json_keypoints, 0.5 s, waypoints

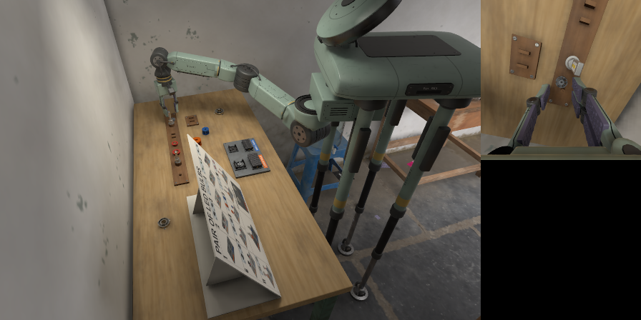R 810 -279 942, 0 0 -100, 86 52 0, 39. Base. Camera 456 909 1657, 3 -76 -65, -100 -1 -3
{"arm": {"points": [810.0, -279.3, 1062.2, 784.1, -294.6, 942.3, 834.9, -263.9, 942.1]}, "base": [0.0, 0.0, 0.000]}

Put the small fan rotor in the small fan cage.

{"arm": {"points": [811.4, -277.8, 1027.8, 785.6, -293.0, 907.9, 836.4, -262.4, 907.8]}}
